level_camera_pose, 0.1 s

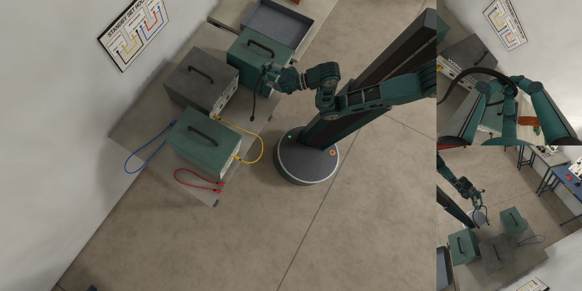R 162 750 541, -70 29 65, 48 -48 74, 0, tips 0 -6 154, 6 3 154, -5 3 155. Base. Camera 2102, -3 96 29, 100 3 0
R540688385430529565548452574000t500500500i500500500m500500500 B500500500

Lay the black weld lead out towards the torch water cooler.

R532690393432534565547453575052t500533476i463479464m539478461
